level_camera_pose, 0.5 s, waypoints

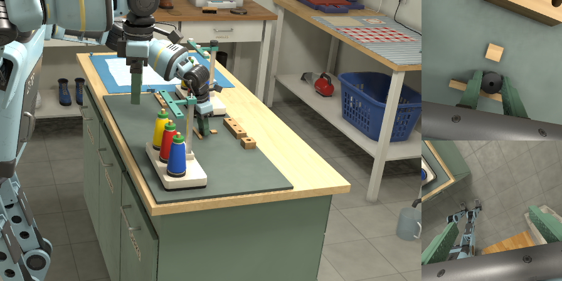R -129 504 1323, 0 100 0, 7 0 -100, 110. L 46 904 2017, 19 98 10, 42 1 -91, 30. Base. Camera 936, 3 42 91, 100 -8 0
R468626581500600500507500400110 L511726754519598510542501409030 B500500500

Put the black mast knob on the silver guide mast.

L511721752519598510542501409001
